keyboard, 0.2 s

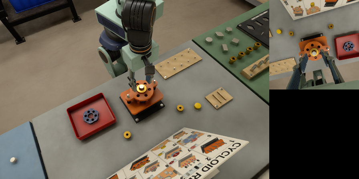R 4 527 362, 1 100 -1, -85 0 -53, 54. Base. Camera 682, -3 85 53, 100 4 0

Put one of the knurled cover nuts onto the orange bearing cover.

> d8 r15 s2 q7
